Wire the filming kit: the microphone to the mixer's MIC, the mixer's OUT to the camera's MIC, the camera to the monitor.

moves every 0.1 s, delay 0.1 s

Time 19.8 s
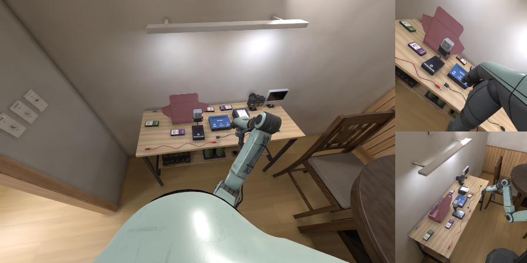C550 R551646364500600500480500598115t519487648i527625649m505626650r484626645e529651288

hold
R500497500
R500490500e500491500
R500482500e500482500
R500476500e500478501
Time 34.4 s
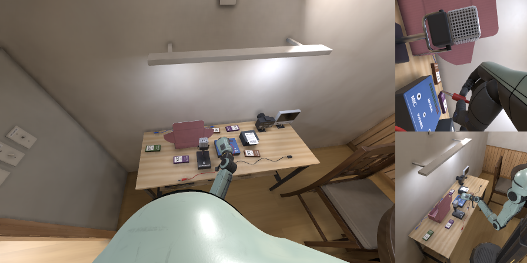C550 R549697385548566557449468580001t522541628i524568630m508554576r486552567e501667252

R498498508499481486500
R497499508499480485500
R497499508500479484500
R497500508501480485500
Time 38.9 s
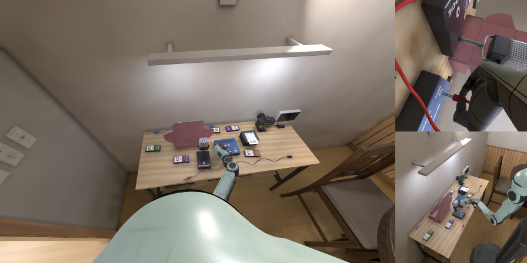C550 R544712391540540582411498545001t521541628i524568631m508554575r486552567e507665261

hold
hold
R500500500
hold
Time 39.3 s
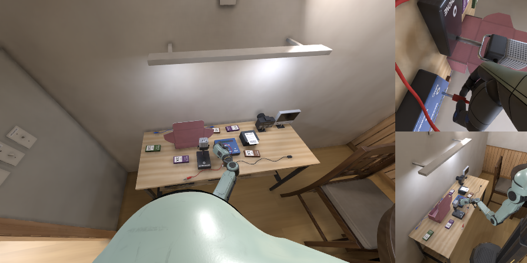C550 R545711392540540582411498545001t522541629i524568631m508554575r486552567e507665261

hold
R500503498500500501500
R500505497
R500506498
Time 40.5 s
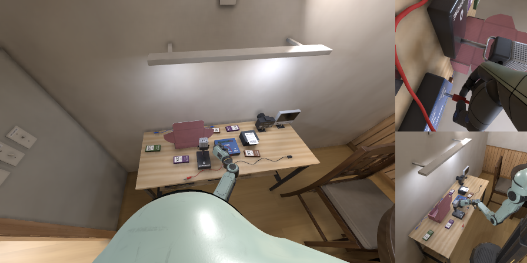C550 R545715391540540583411497545001t522541629i524568631m508554575r486552567e507665261

R500508500m500500501
R500510499t502514494i502485492
R500512499t503516492i501482489m500500499
R500511499t504518490i502480486r500500499
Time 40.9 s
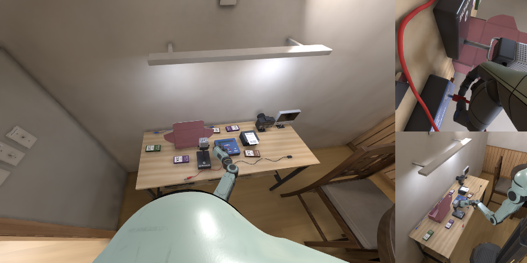C550 R545718391540540583411496545000t521542629i527569632m508554577r486552568e508665262

R500512498t505520488i502478484
R500513498t506523487i504476483
R499515498t507525485i506474481
R499514498
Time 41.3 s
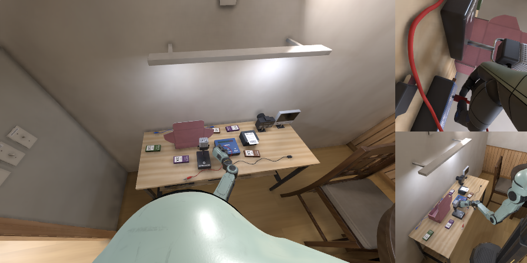C550 R545721391540540583411496545000t519542628i525568632m508554576r486552567e509665264

hold
hold
R500504498t505520489i504480487
R500500498t502507497i502492496
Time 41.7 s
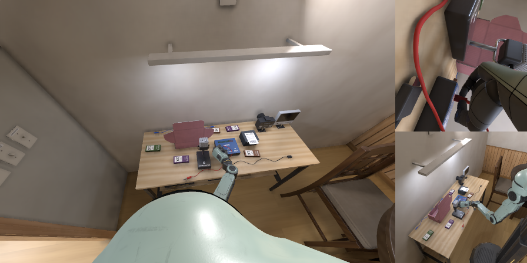C550 R545722392540540583411497545000t519542628i524568632m508554576r486552567e509665264

R500499499t500499500i499500500
Ri499501500
R500500499t499499500
Rt500499500i500501500
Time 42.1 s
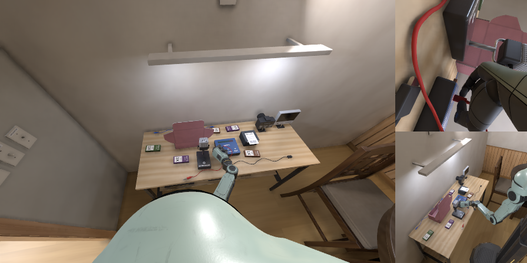C550 R544721391540540582411497545002t519541629i524570632m508554576r486552567e509665263

Rt500497499i500503499
R500499499t501493500i499508499m500499504r500499504
R499496494t502491500i499510498m500500507r500499506
R499493489t502495501i499506499m500500507r500499506
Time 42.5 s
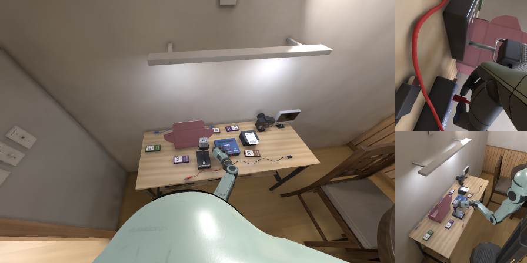C550 R544721390540540582411497545009t520536628i523576632m508553578r486551569e508665263

R500488484m500500507r500499506
R501483481t501501500m500499506r500499506
R504479478i500499500m500499505r500498505
R507476477r500499503
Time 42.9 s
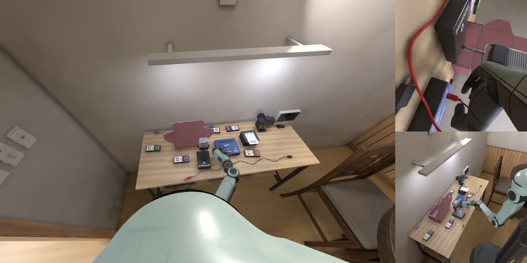C550 R545715383540540582411497545014t522533629i523580631m508553587r486549577e505666256

R507479481
R504486488r500500501
R502494495
hold
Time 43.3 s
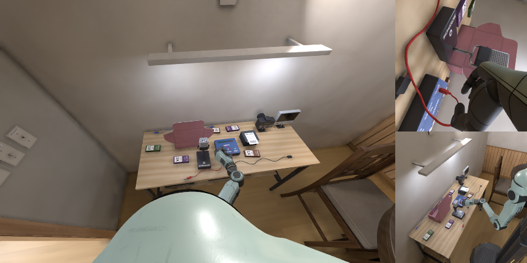C550 R547707376540540582411497545013t522534628i523579631m508553589r486548580e501667250

hold
hold
R500499500
R500498499500500501500t501498500i500502500
R499498496498501503500
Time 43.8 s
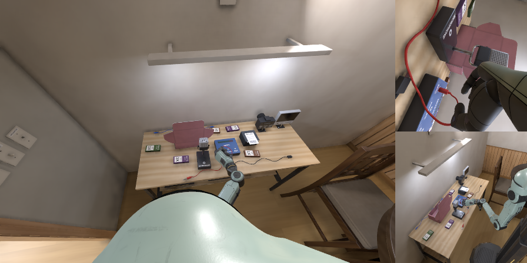C550 R547707376540540582411497545013t522534628i523579631m508553589r486548580e501667250

R497497492496502506500t500498500
R494496488494503509500
R489497485491505512500
R484499484489506515500
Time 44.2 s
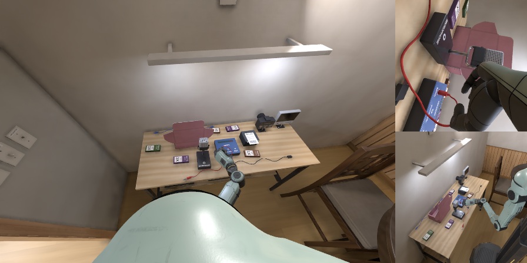C550 R546706372538548579412492547016t522532628i523581631m508553589r486548580e500667247

R479501484488507517500
R476503485487508517500
R474505485486508518500
R473507485485508518500
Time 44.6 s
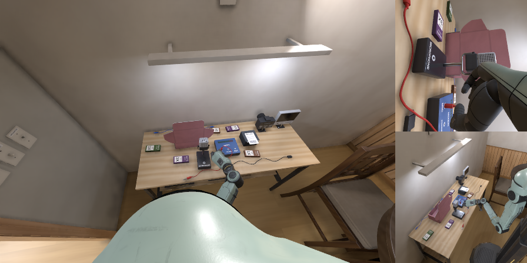C550 R537707365532570564421482559016t522532628i523581631m508553589r486548580e496667242

R472508485485509519500
R470508485484509520500
R469509484484509521500
R468510484484510521500
